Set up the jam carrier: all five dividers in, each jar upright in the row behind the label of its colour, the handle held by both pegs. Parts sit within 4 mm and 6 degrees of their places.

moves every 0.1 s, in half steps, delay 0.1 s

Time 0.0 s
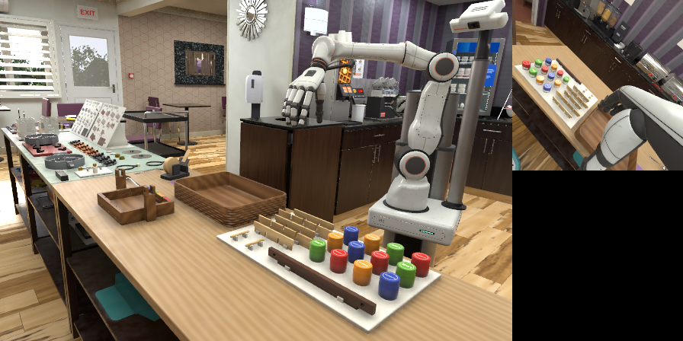C515 R550538564500600500441500419136t521485675i530648677m506649678r482650673l460647646e664488571

hold
B500497499
B501491498
R498500501 B503482496
B504472493
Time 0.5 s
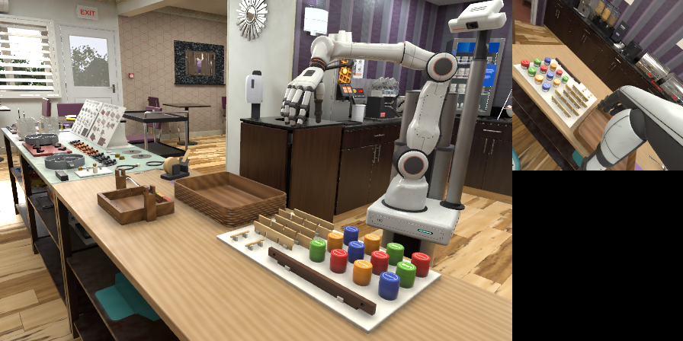C515 R547538567500600500441500419136t521485675i530648677m506649678r482650673l460647646e661488573

B504463491
B505455489
B506449487
B507443486
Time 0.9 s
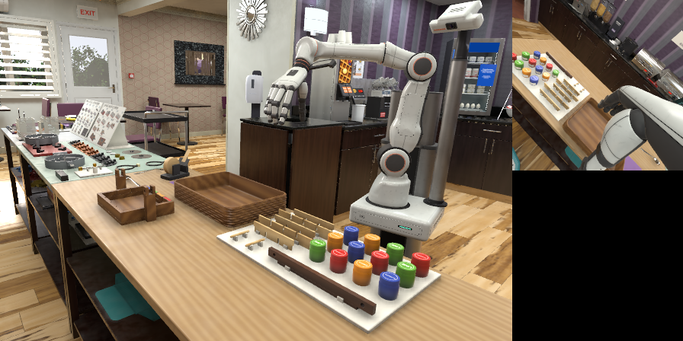C515 R530538580500600500438500421136t521485675i530648677m506649678r482650673l460647646e644488582

B508438485
B508435484
B508432483
B508433484
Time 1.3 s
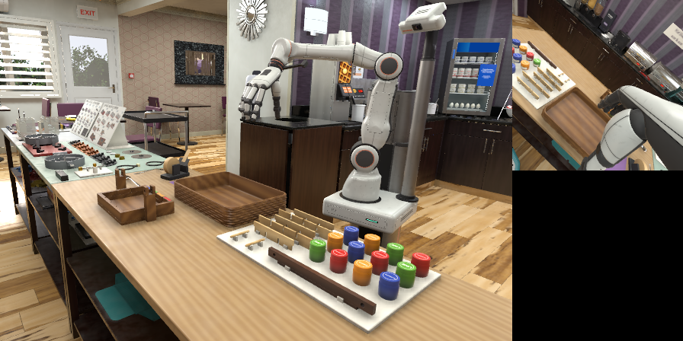C515 R505538600500600500435500424136t521485675i530648677m506649678r482650673l460647646e619488597

B508432484
B507434484
B507436484
B507441485
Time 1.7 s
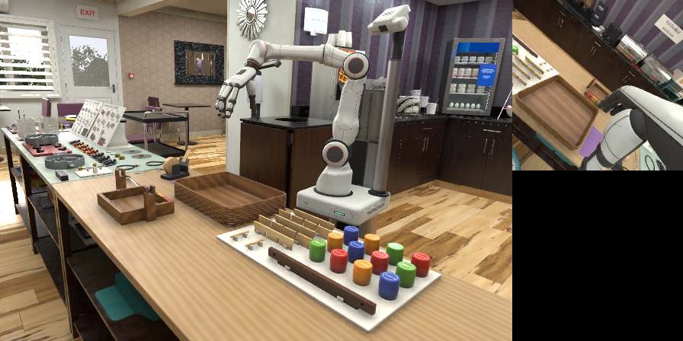C515 R480538623500600500431500428136t521485675i530648677m506649678r482650673l460647646e595488614

B507447487
B506454489
B505461491
B504469492
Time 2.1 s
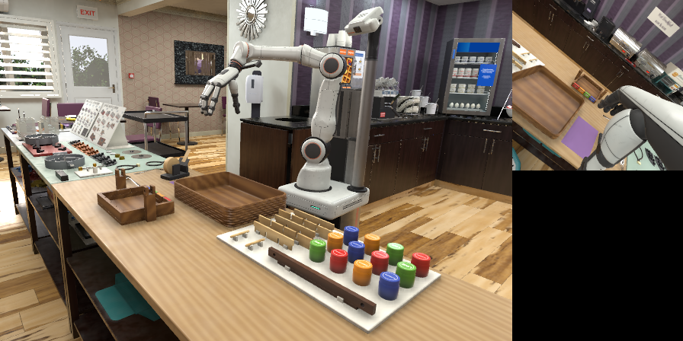C515 R463538639500600500428500430136t521485675i530648677m506649678r482650673l460647646e577488626

B503478494
B501488497
hold
hold
